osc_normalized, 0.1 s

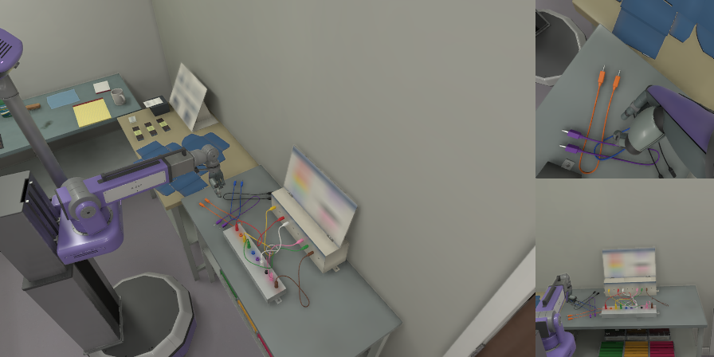R 589 120 76, 12 -71 -69, -7 69 -72, 8, tips 15 29 122, 15 67 123, 6 36 86, -9 31 78, -18 32 70. Base. Camera 462 -1136 1392, 21 68 -70, 95 -32 -3

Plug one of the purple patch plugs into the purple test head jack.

[0.026, -0.109, -0.002, 0.129, 0.100, 0.070, 0.83, 0.000, 0.000, 0.000, 0.000, 0.000, 0.000, 0.000, 0.000, 0.000, 0.000, 0.000, 0.000, 0.000, 0.000, 0.000, 0.000, 0.000, 0.000]
